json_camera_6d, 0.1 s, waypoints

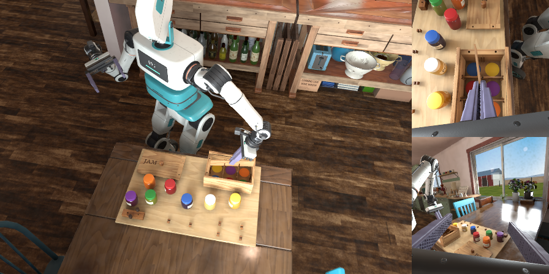R -448 -258 1399, 50 73 -47, -85 51 -12, 128. L 124 114 1405, -43 55 71, 2 -78 62, 3. Base. Camera 1325, 2 -62 -79
{"right": {"position": [-0.448, -0.258, 1.399], "rotation": [-0.157, -0.457, -0.876, -0.850, 0.514, -0.116], "gripper": 0.128}, "left": {"position": [0.124, 0.114, 1.405], "rotation": [-0.904, -0.277, -0.327, 0.017, -0.785, 0.619], "gripper": 0.003}, "base": [0.000, 0.000, 0.000]}

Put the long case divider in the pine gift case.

{"right": {"position": [-0.448, -0.258, 1.399], "rotation": [-0.157, -0.457, -0.876, -0.850, 0.514, -0.116], "gripper": 0.128}, "left": {"position": [0.124, 0.119, 1.411], "rotation": [-0.904, -0.277, -0.327, 0.016, -0.785, 0.619], "gripper": 0.000}, "base": [0.000, 0.000, 0.000]}
